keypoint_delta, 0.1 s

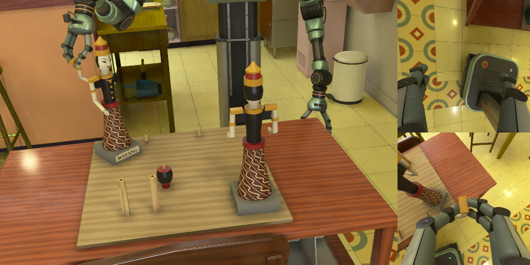R -435 459 1443, -22 84 -50, -91 1 41, 10, tips 0 -14 145, 12 13 146, -12 13 147. L 468 992 1868, -16 95 -27, -98 -18 -7, 126, tips 0 75 145, 12 -74 147, -12 -74 147. Base. Camera 1571, -3 46 89, 100 6 0

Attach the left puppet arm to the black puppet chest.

R563505477465492503486492501t500513494i500488495m500489496 L500500500500500500500500500 B500500500
